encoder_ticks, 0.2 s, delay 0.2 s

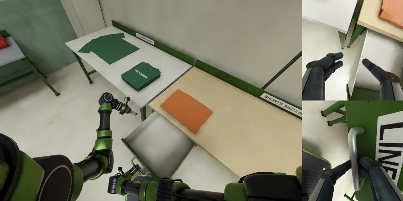R joints -84 19 40 -14 -69 131, 235 112 685, 64 -53 -56, 43 -35 83, 0, tips 0 -1 142, 12 2 145, -12 2 145. L joints 12 12 88 56 -109 58, 570 184 901, 32 -32 -89, -47 -87 15, 45, tips 0 32 145, 12 -31 147, -12 -31 147. Torso joints 680. Base. Head 4 53. Camera 108 7 1677, 60 5 -80, 8 -100 0
1087,2261,2503,1885,1265,3535,0,0,-1,142,12,2,145,-12,2,145,2184,2189,3054,2679,804,2702,45,0,32,145,12,-31,147,-12,-31,147,680,0,0,2048,2098,2649

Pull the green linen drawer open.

1061,2298,2449,1888,1279,3562,0,0,17,131,12,-15,136,-12,-14,136,2185,2189,3055,2680,804,2702,46,0,32,145,12,-31,147,-12,-31,147,680,0,0,2048,2098,2649
